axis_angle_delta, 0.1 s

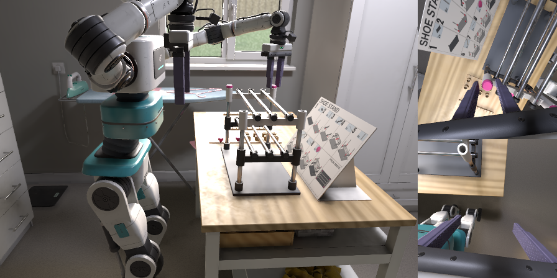R 260 -279 366, 0 0 -100, 0 -100 0, 128. L 590 185 308, 0 0 -100, -81 -59 0, 41. Base. Camera 358 -1094 553, -3 93 -36, 100 4 2

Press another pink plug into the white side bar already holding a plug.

right position: 0.0 0.0 0.0
left position: -0.1 0.0 0.0; rotation: 0.37 0.75 -0.55 0.2; gripper: 4.9
